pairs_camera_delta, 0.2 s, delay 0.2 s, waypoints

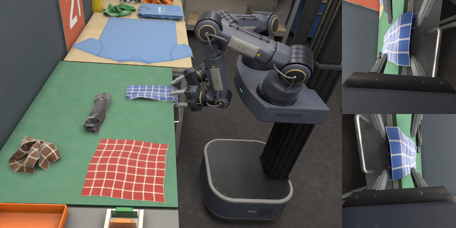R 20 -124 1311, -88 46 -13, -31 -75 -59, 58. L 19 -68 1230, -89 0 46, 30 75 59, 58. Base. Camera 1443, 7 -79 -61

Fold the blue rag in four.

R: position x=+9 y=-12 z=-9 rotation rx=-0.1 ry=+0.0 rz=+0.0 | L: position x=+9 y=-9 z=-7 rotation rx=-0.1 ry=+0.0 rz=+0.0 | base forward=+1 left=+0 turn_left=+0.0
